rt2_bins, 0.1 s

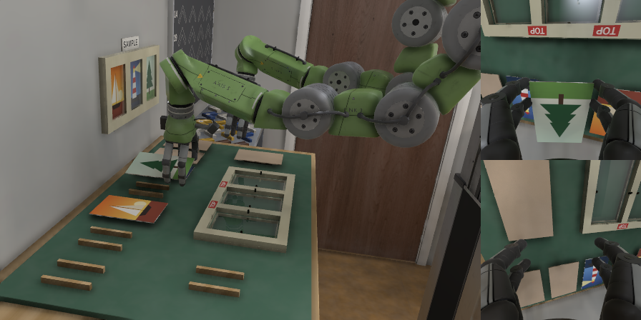R 529 -316 111, 6 27 -96, -1 96 27, 106, tips 18 -61 147, 18 61 147, -18 61 147, -18 -61 147. L 621 -32 94, 3 -22 -97, 0 97 -22, 97, tips 18 57 147, 18 -56 147, -18 -56 147, -18 57 146. Base. Camera 352 924 489, 12 -93 -35, -99 -15 7

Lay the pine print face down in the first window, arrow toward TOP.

0 129 139 131 142 128 129 40 128 128 128 128 128 128 128 128 128 128 128 128 121 129 131 114 127 128 90 128 128 128 128 128 128 128 128 128 128 128 128 128 128 128
